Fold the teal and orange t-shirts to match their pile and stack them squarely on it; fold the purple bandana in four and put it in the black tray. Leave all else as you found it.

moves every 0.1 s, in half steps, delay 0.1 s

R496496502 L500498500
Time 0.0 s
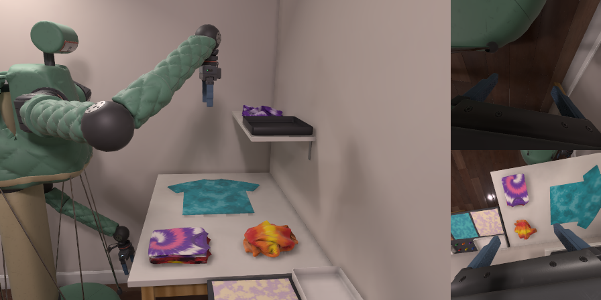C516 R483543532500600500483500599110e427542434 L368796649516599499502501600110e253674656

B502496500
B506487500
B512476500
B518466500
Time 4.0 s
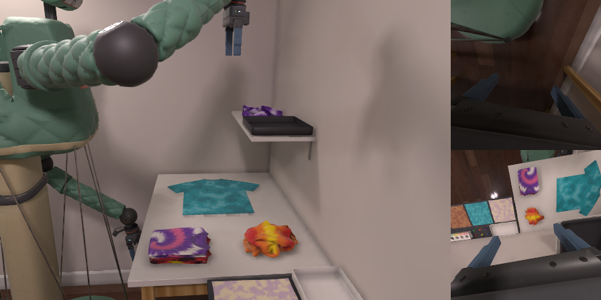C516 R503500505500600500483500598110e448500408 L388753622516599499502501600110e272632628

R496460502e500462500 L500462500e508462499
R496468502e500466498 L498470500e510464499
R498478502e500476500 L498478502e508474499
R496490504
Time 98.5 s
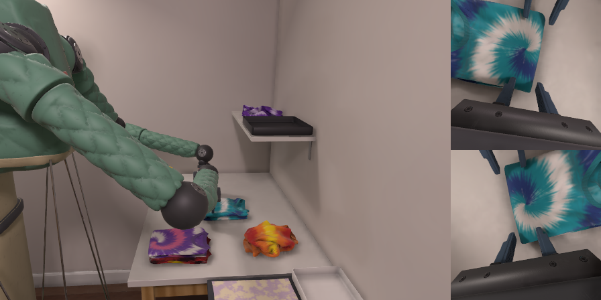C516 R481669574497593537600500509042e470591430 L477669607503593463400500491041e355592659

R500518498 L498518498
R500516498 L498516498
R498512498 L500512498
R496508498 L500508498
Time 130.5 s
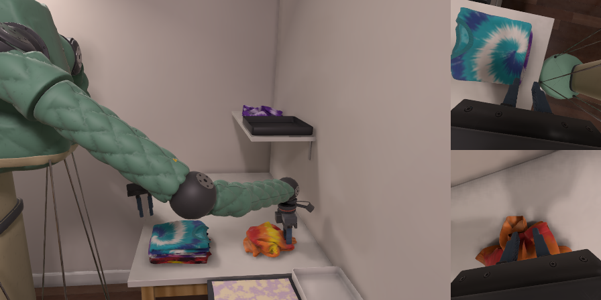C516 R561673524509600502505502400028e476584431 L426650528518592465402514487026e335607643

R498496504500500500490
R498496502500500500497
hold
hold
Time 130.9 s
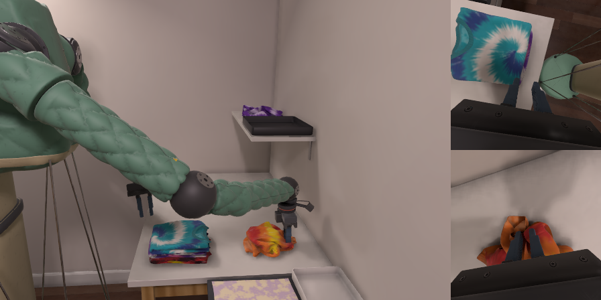C516 R561673525508600502505501400015e476584432 L426650528518592465402514487026e335607643

R498498498
hold
R498498500500500498492
R498496502500500498492
R498496502500500500495
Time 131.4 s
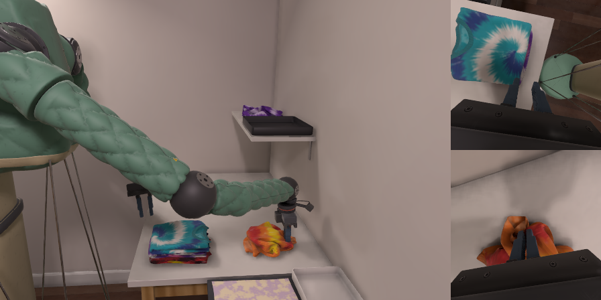C516 R561673526509600502505501400005e476584432 L426650528518592465402514487026e335607643

hold
R498498498
hold
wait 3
R496488496
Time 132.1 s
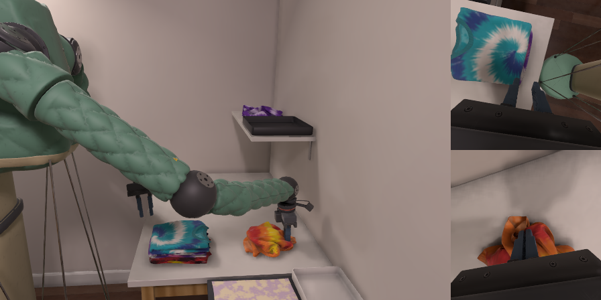C516 R561673526509600502505501400003e476584432 L426650528518592465402514487026e335607643

R496476496
R494462494
R492452495
R489442493
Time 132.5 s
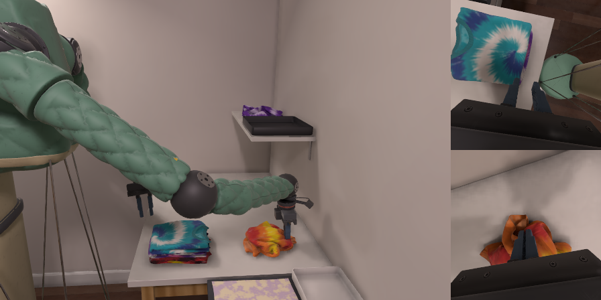C516 R560668525509600502505501400003e477582428 L426650528518592465402514487026e335607643

R487432491
R487428491
R487426491500498500500
R485430493502494496500
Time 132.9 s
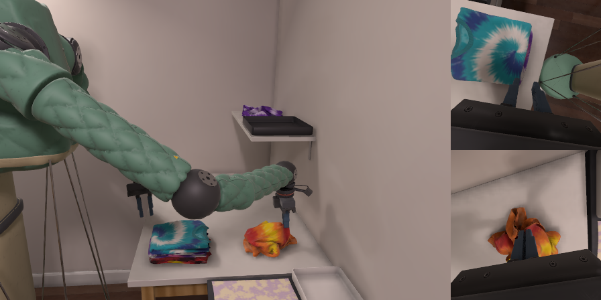C516 R558654524510600502505501400003e479578421 L425650528518592465402514487026e335607643

R483430493503488492500
R483430491503486492500
R483430491503488492500
R481430493503488492500
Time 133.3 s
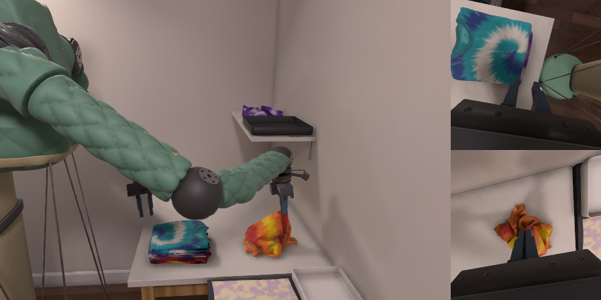C516 R555639523515599505514503401003e480574411 L426650528518592465402514487026e335607643

R479432492503488492500e502488474
R477430492503488492500
R477430490501486492500
R475430492501486490500
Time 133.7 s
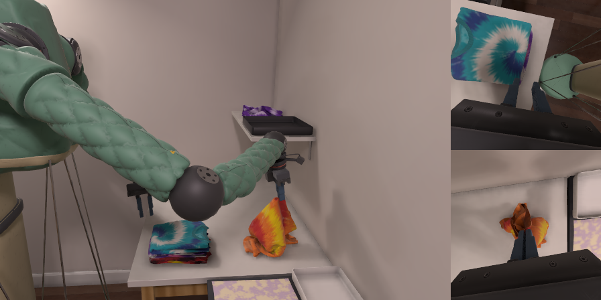C516 R550624521521597509523504403003e480570403 L426650528518592465402514487026e335607644

R475434492503488492500
R477440494504490494500
R481450493504490494500
R484464495502492496500
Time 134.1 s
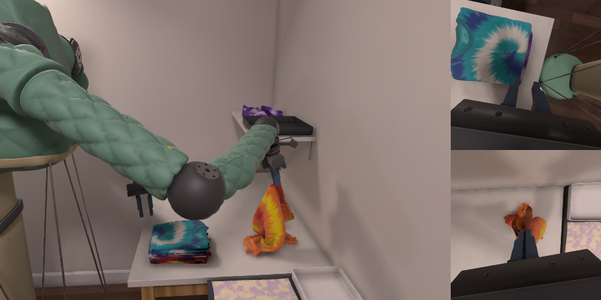C516 R546611520526596513531504405003e480566397 L425650528518592465402514487026e335607644

R488472495502496496500
R494484496500498498500
hold
hold
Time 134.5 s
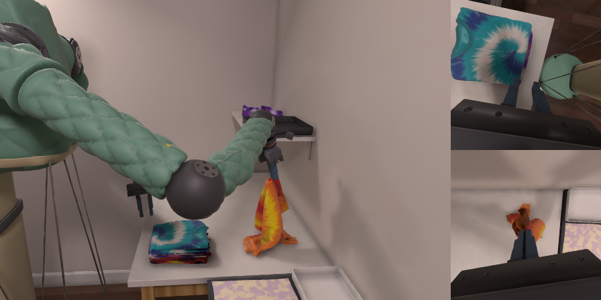C516 R544607519528595514535503406003e481565395 L426650528518592465402514487026e336607644

hold
hold
hold
hold
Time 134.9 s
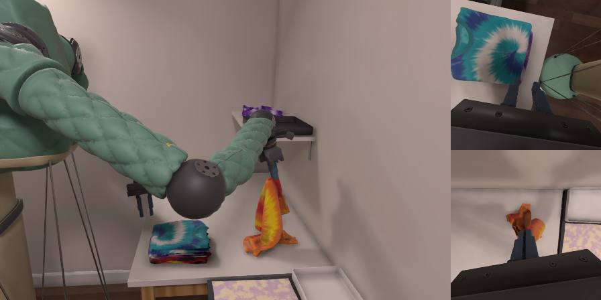C516 R544607520528595514535503406003e481565395 L426650528518592465402514487026e336607644

hold
hold
hold
hold
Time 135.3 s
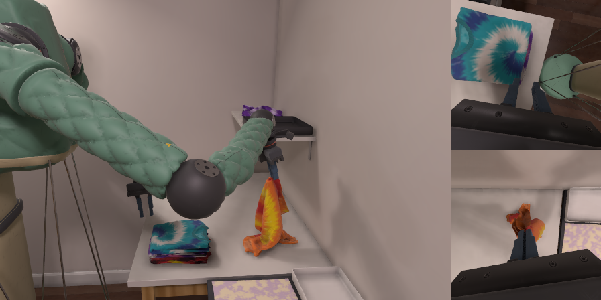C516 R544607519528595514535503406003e481565395 L426650528518592465402514487026e336607644

hold
hold
hold
hold
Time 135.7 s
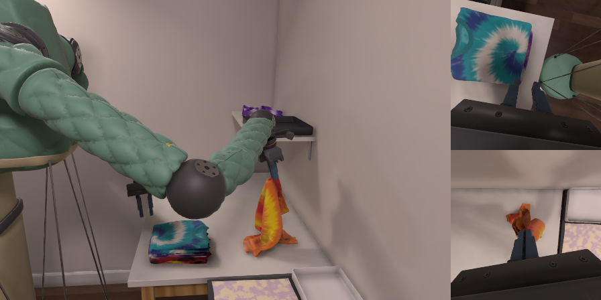C516 R544607519528595514535503406003e481565395 L426650528518592465402514487026e336607644

hold
hold
hold
hold
